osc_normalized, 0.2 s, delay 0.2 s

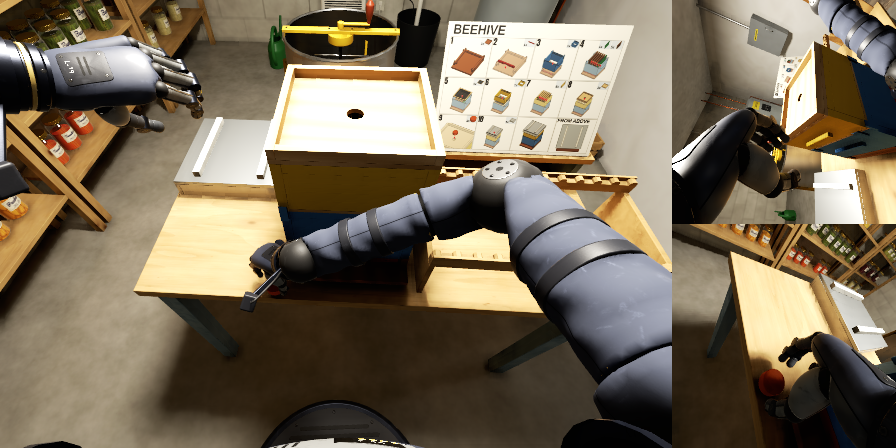R 444 128 54, -1 -1 -100, 71 71 -1, 55, tips 15 12 125, 23 82 126, 6 82 125, -10 40 66, -22 39 60. L 499 203 443, 57 -10 -82, -25 92 -29, 40, tips 15 -19 124, 21 -75 125, 4 -74 126, -12 -75 122, -27 -77 109. Base. Camera 124 -3 702, 59 -2 -81, -4 -100 0

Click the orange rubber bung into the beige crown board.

[0.000, 0.000, 0.000, 0.000, 0.000, 0.000, -0.16, 0.000, 0.000, 0.000, 0.000, 0.000, 0.000, 0.000, 0.000, 0.000, 0.000, 0.000, 0.000, 0.000, 0.000, 0.000, 0.000, 0.000, 0.000, 0.000, 0.000, 0.000, 0.15, 0.000, 0.000, 0.000, 0.000, 0.000, 0.000, 0.000, 0.000, 0.000, 0.000, 0.000, 0.000, 0.000, 0.000, 0.000, 0.000, 0.000, 0.000]
